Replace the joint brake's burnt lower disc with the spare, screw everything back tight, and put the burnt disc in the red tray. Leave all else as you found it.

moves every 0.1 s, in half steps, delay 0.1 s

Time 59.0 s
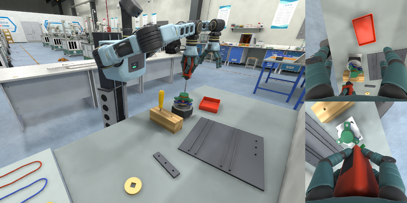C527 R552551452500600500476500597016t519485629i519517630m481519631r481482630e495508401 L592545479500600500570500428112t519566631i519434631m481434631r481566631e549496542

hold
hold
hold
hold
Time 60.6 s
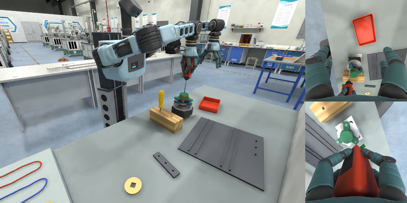C527 R552550452501600501476499597016t519485629i519517630m481519631r481482630e495508401 L591545479500600500570500428112t519566631i519434631m481434631r481566631e549496542

R500516497
hold
R498516496
hold
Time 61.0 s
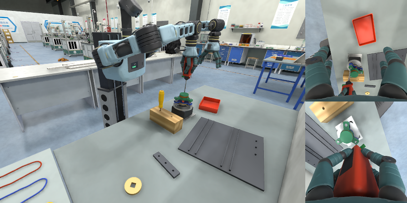C527 R552550452501600501476499597016t519485629i519517630m481519631r481483630e495508401 L591545479500600500570500428112t519566631i519434631m481434631r481566631e549496542

R500516497
hold
hold
hold
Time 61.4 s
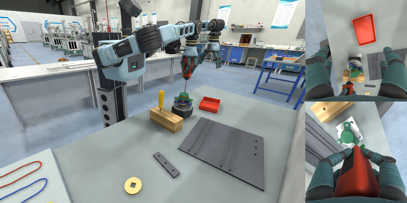C527 R552550452501600501476500597016t519485629i519517630m481519631r481483630e495508401 L591545479500600500570500428112t519566631i519434631m481434631r481566631e549496542

R498508499
R498498499
R498490499
R496482499
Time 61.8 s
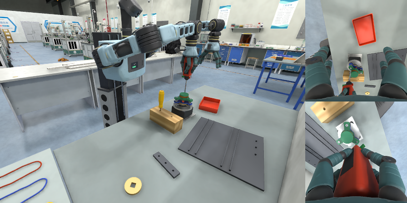C527 R552550452500600501476500597016t519485629i519517630m481519631r481482630e495508401 L592545479500600500570500428112t519566631i519434631m481434631r481566631e549496542

R484480498
R470482494
R446488483
R429492469
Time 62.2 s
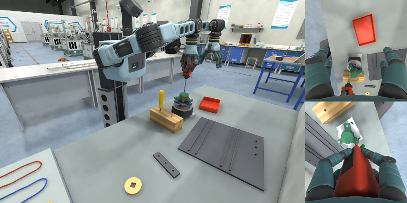C527 R550548451500600501476500597016t519485629i519517630m481519631r481482630e493507399 L592545479500600500570500428112t519566631i519434631m481434631r481566631e549496543

R428494446
R438496429
R459500434
R474506450
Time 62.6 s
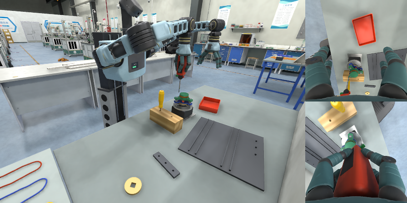C527 R539547443501600501476499597016t519485629i519517630m481519631r481482630e485507387 L592545479500600500570500428112t519566631i519434631m481434631r481566631e549496543

R487512474
R495518489
R497520498500500500500
R497522500
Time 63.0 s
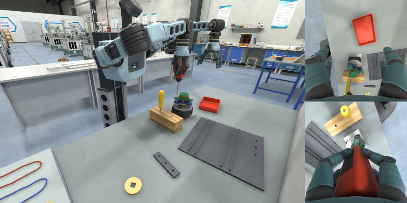C527 R537549438500600501476499597016t519485629i519517630m481519631r481482630e483509385 L592545479500600500570500428112t519566631i519434631m481434631r481566631e549496542

hold
R497510500
hold
hold
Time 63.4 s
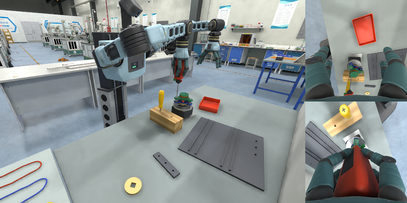C527 R537551438501600501476499597016t519485629i519517630m481519631r481483630e483509384 L591545479500600500570500428112t519566631i519434631m481434631r481566631e549496542

hold
hold
hold
R497512498
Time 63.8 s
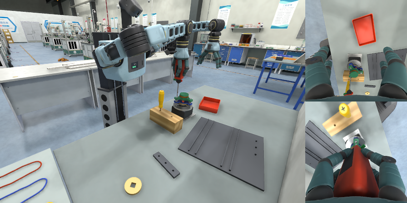C527 R537551438501600502476499597016t519485629i519517630m481519631r481482630e483509384 L591545479500600500570500428112t519566631i519434631m481434631r481566631e549496542

hold
hold
hold
hold
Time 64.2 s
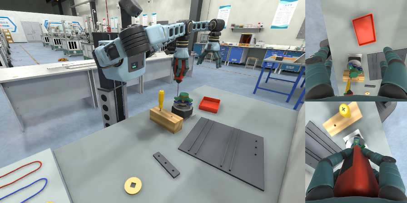C527 R537551438501600501476499597016t519485629i519517630m481519631r481482630e483509384 L591545479500600500570500428112t519566631i519434631m481434631r481566631e549496542

hold
hold
hold
hold
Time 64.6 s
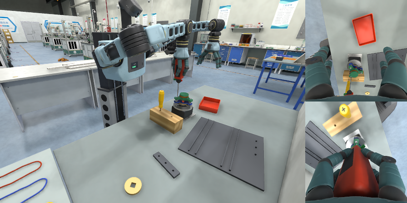C527 R537550438502600501476499597016t519485629i519517630m481519631r481482630e483509384 L591545479500600500570500428112t519566631i519434631m481434631r481566631e549496542

hold
hold
R498516499
hold
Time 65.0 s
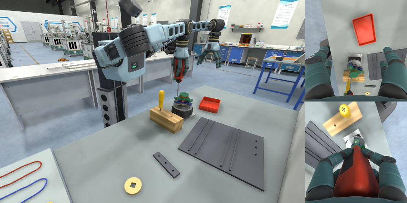C527 R537550438502600501476499597016t519485629i519517630m481519630r481482630e483509384 L591545479500600500570500428112t519566631i519434631m481434631r481566631e549496542

R500516497
hold
R500516500
hold
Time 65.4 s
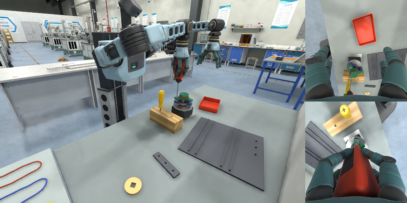C527 R537550438501600501476499597016t519485629i519517630m481519631r481483630e483509384 L591545479500600500570500428112t519566631i519434631m481434631r481566631e549496542

R497514500
hold
hold
hold
